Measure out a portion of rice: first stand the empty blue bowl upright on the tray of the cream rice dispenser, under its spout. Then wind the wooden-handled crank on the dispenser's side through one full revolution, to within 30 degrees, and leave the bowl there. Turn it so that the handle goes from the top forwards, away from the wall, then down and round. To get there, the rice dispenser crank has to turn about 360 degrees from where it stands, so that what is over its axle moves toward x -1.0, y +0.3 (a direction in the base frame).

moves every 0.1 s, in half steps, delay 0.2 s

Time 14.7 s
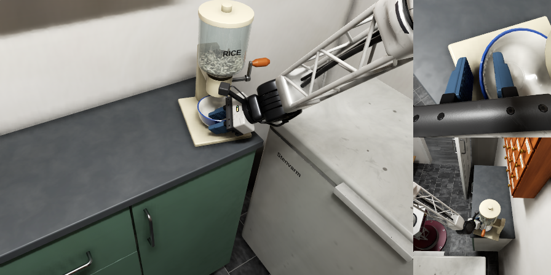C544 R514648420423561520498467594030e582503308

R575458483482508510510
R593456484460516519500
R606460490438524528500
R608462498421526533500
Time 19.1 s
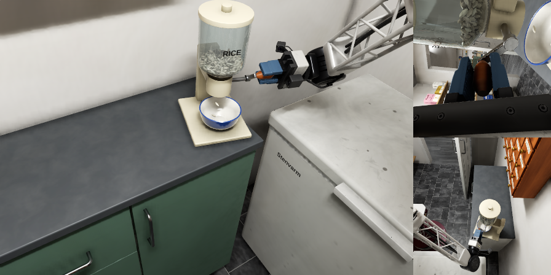C544 R541618433404500472489591539024e594509335

R502548490510500502500
R502548499515500505500
R498544510538500512500
R494542518562500519500
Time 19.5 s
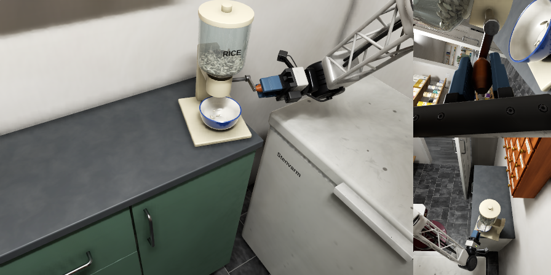C544 R542627431404500472485585550024e594512339

R494536526580500525500
R492530532587500526500
R491522534592500526500
R489516540594500528500
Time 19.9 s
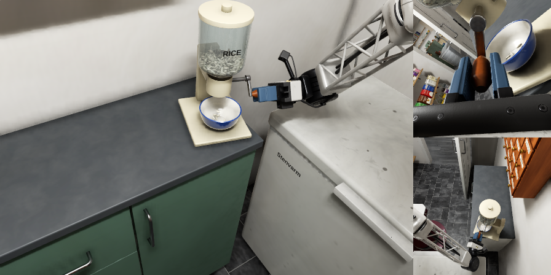C544 R540635436404500472474543587024e593518346

R487508542595500529500
R486500545598500530500
R486490545600502531500
R487482542600502531500
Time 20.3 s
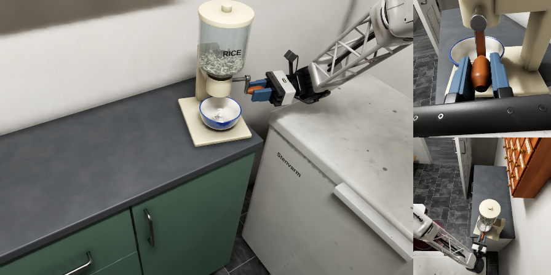C544 R538636444404500471472470591024e592523351

R490472537600500531500
R492466532600500531500
R493458525599502530500
R495454515598502530500e500486485
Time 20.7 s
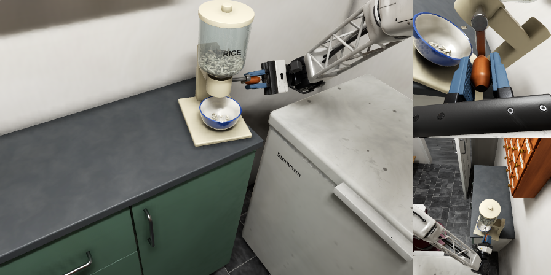C544 R536631452404500471487411544024e591525351

R499450507598500530500
R501450497599500530500
R502452490598500530500
R506456482595500529500
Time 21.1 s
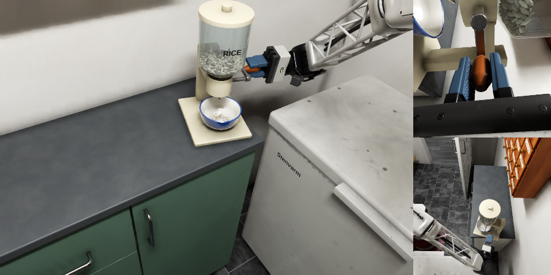C544 R535622454404500472508405471024e592523347

R507462475594500528500
R509468470592500528500
R509476466590500527500
R509482466582500524500
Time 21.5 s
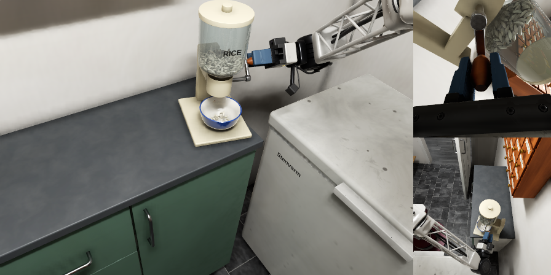C544 R537614449404500472524451417024e593520338

R508490468570500522500
R508494473557500517500
R506494478544500512500
R503496488525498507500
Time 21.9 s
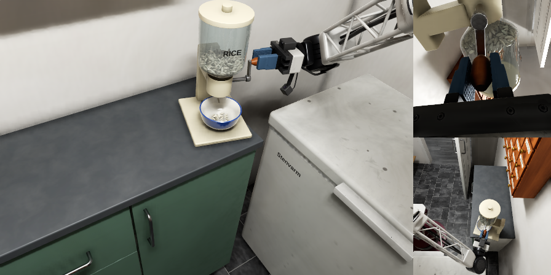C544 R539611443404500472528505404023e594518331

hold
hold
hold
hold
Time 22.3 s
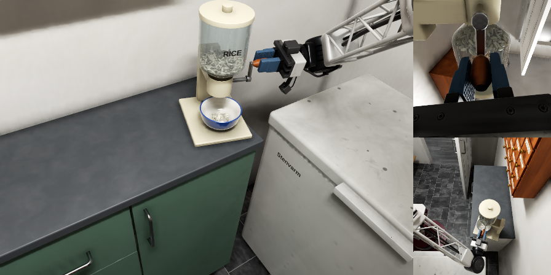C544 R539611441404500472528516405023e594518330

hold
R500496500500500500522
R500500500
hold
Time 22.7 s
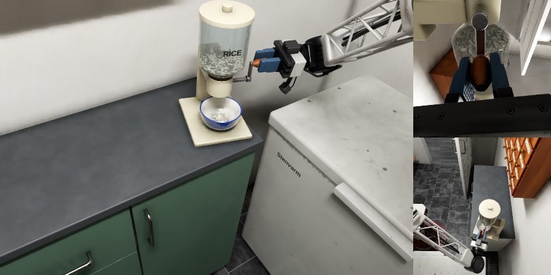C544 R539611441404500472528516405023e594518330

hold
hold
hold
hold
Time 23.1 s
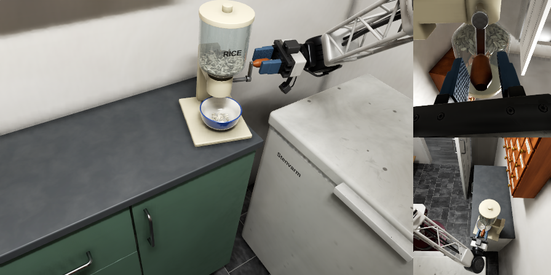C544 R539611441404500472528517405045e594518330

R517500504
R542500513
R568498512
R583494506500500500540
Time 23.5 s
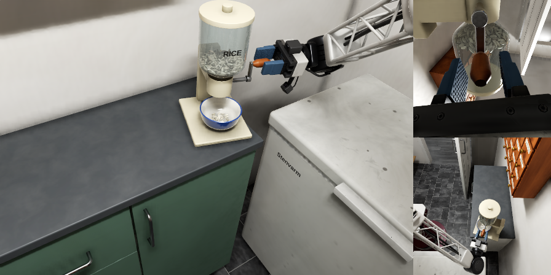C544 R543611442404500472528516405045e595518330

R576488496500500500540
R563488489500500500540
R538492488500500500540
R515496494500500500540
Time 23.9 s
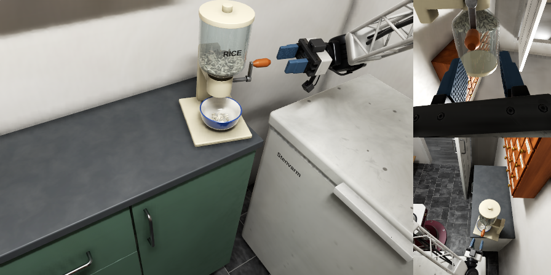C544 R559609442404500472528516405045e601517329

R502500499500500500538
R500500500
hold
hold
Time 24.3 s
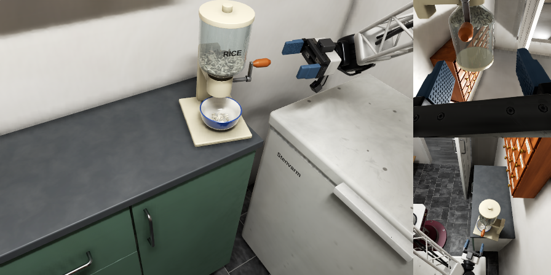C544 R561609441404500472528516405085e602517328

hold
hold
hold
hold
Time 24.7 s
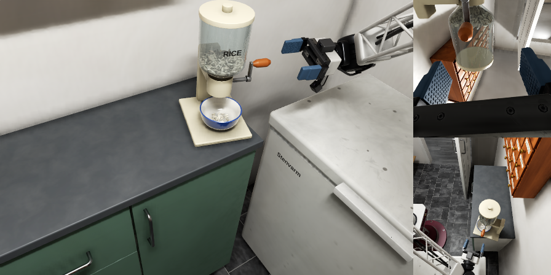C544 R561609441404500472528516405094e602517328

hold
hold
hold
hold
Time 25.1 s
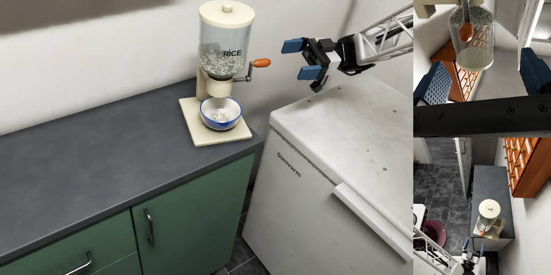C544 R561609441404500472528516405094e602517328

hold
hold
hold
hold
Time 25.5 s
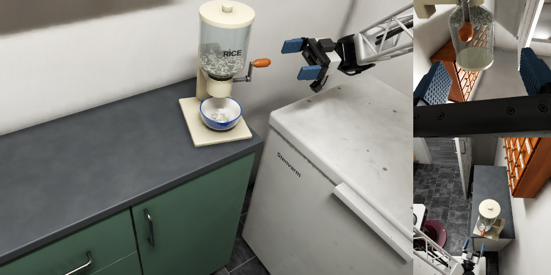C544 R561609441404500472528516405094e602517328

hold
hold
hold
hold
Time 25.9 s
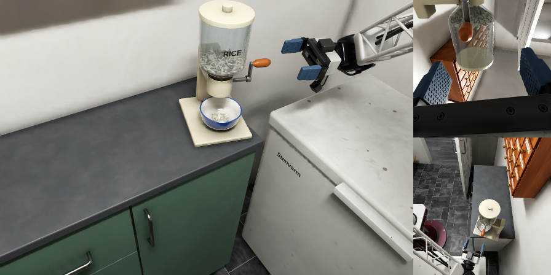C544 R561609441404500472528516405094e602517328

done
